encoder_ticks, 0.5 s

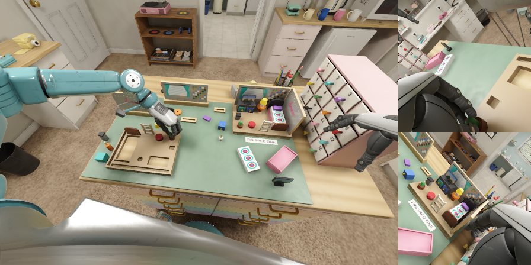R joints 94 85 -84 133 -107 61 -147, 416 -300 197, 0 0 -100, 94 34 0, 96, tips 15 -12 123, 21 106 124, 4 106 125. L joints 90 56 -105 99 122 -52 -73, 431 206 63, 1 -3 -100, 13 99 -3, 5, tips 15 -36 124, 24 -58 125, 7 -56 125. Torso joints 318. Base. Head 14 54. Camera 135 18 524, 57 14 -81, 24 -97 0
3121,3015,1091,3564,831,2738,380,96,15,-12,123,21,106,124,4,106,125,3076,2689,857,3172,3440,1458,1217,5,15,-36,124,24,-58,125,7,-56,125,318,0,0,2048,2208,2661

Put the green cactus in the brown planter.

3121,3015,1091,3564,831,2738,380,96,15,-12,123,21,106,124,4,106,125,3076,2689,857,3172,3440,1458,1217,11,15,-34,124,24,-61,125,7,-59,125,318,0,0,2048,2208,2661
